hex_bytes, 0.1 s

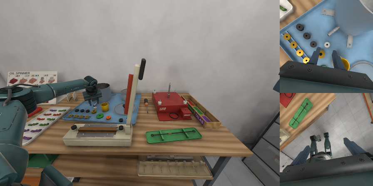R 318 61 135, 0 100 0, 91 0 -42, 110. L -348 370 610, -23 91 33, 83 0 56, 40. Base. Head 25 25. Camera 1286, 0 42 91, 100 0 0

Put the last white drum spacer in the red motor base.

80080080080080080000080780C8957F3801819A3B800800800800800
